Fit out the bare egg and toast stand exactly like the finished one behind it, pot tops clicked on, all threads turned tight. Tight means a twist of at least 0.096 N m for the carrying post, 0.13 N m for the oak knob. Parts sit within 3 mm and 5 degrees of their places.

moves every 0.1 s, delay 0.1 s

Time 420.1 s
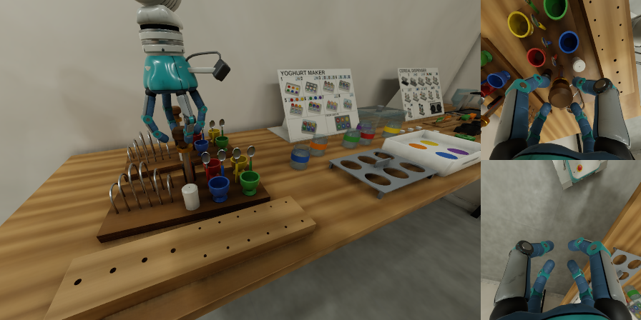C529 R602524265501600500508500600034t500477623i524500623m500524623r477500623e634453203 L472529327501600501571500430050t500532623i531500623m500468623r468500623e401457319 E524530

L499499499499443499500
L500499500500443499500
L500499500500443499500e501497500
L500498499500443499500
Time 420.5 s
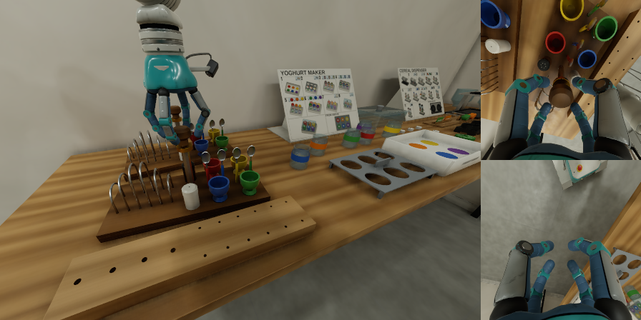C529 R602523265501600500508500600034t500477623i524500623m500524623r477500623e634453203 L472529327502600501600498508050t500532623i531500623m500468623r468500623e401457319 E524530

L500498499500442499500
L499499499500443499500
L499499500499443499500e502498500
L500499500499443499500
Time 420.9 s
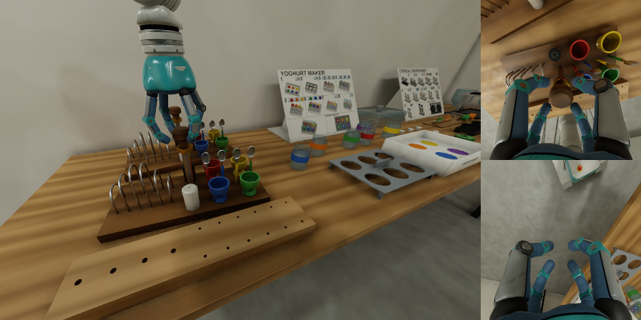C529 R602524265500600500508500600034t500477623i524500623m500524623r477500623e634453203 L472529327502600501559498581050t500532623i531500623m500468623r468500623e401457319 E524530

L500498499500443500500
L500499499500442500500
L500499499500443499500i499500500m500501500r501500500e502498500
L500499499500443499500t500496499i494500498m500507498r506500498
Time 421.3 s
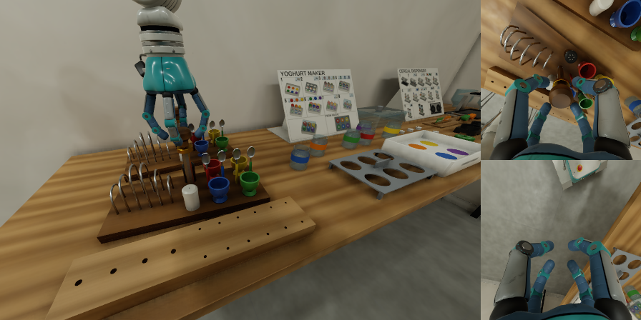C529 R602524265500600500508500600034t500477623i524500623m500524623r477500623e634453203 L472530327501600501478499597050t500532623i531500623m500468623r468500623e401457319 E524530

L499498499499444499500t500497500i497500500m500504500r503500500
L499498499499452499500t500495500i495500500m500505500r505500500
L499499500500462500500t500492501i493500501m500504501r507500501
L500499499500473500500t500496500i496500500m500505500r504500500e502497500
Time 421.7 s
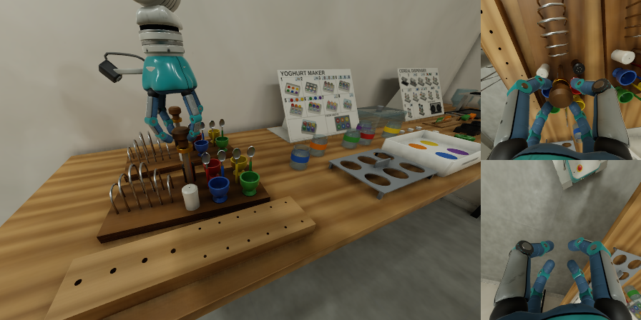C529 R602524265500600500507500600034t500477623i524500623m500524623r477500623e634453203 L472529327502600501415501552042t500528623i528500623m500473623r472500623e401456319 E524530

L500499499500482500500t500495500i495500500m500505500r505500500
L500498499500491500500t500499500i499500500m500501500r501500500
Lt500494498i492500497m500507497r508500497
Lt500490496i486500494m500513494r514500494
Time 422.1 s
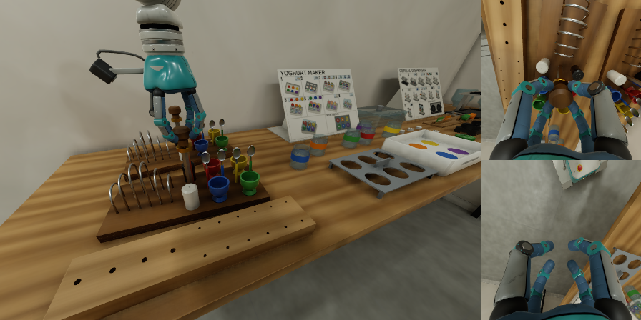C529 R602524265500600500508500600034t500477623i524500623m500524623r477500623e634453203 L472529327501600501403501525034t500523624i524500623m500476624r476500623e401455319 E524530

Lt500488494i483500492m500517492r518500492
Lt500489495r517500493
Lr516500493
hold
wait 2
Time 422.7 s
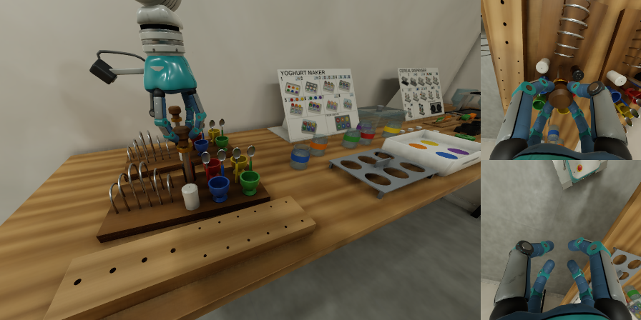C529 R602524265501600500508500600034t500477623i524500623m500524623r477500623e634453203 L472529327501600501403501525031t500522623i522500622m500477623r478500623e401455319 E524530

hold
hold
L500497499500513500500
L500497499500527500500
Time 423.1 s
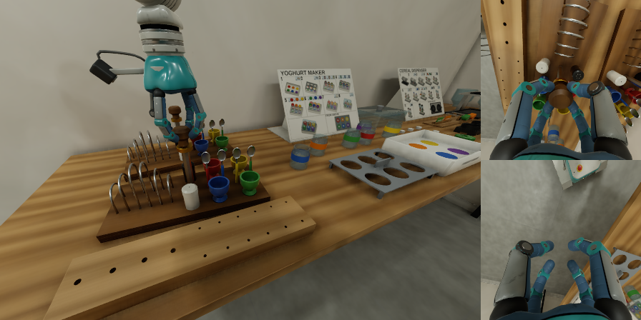C529 R602524265500600500508500600034t500477623i524500623m500524623r477500623e634453203 L472529326501600501403501525031t500522623i522500622m500477623r478500623e401455319 E524530

L500498499500540500500
L500498499501549500500
L500497499501554500500e501500500
L500498499500555501500
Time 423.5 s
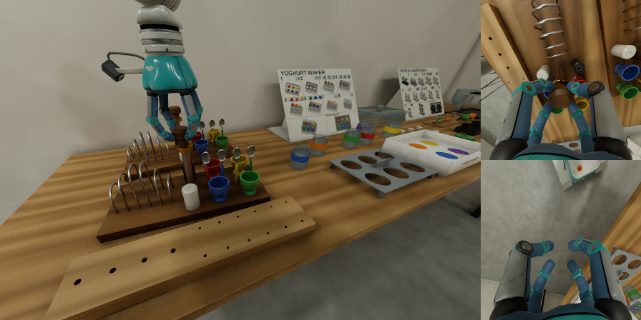C529 R602524265500600500508500600034t500477623i524500623m500524623r477500623e634453203 L472529327502600501431501572031t500522623i522500622m500477622r478500623e401456319 E524530

L500498499500555501500
L500497499501555501500
L500498499501555500500e501500500
L500498499500555500500
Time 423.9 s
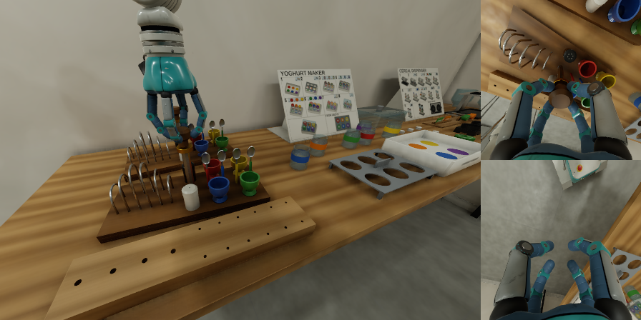C529 R602524265500600500508500600034t500477623i524500623m500524623r477500623e634453203 L472530327502600501506499600031t500522623i522500622m500477622r478500623e401457319 E524530

L500497499500554501500
L500498499501555501500
L500498499501555500500e499498499
L499498499501555500500
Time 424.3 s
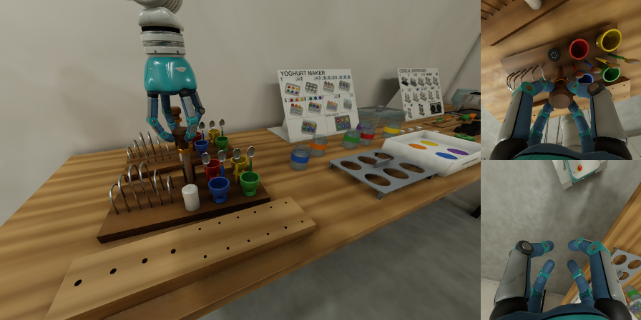C529 R602524265500600500508500600034t500477623i524500623m500524623r477500623e634453203 L472530327502600500577499564031t500522623i522500622m500477622r478500623e401458319 E524530

L500498499501555501500
L500498499500555501500
L499498499500555501500
L499498499501555500500e501500500
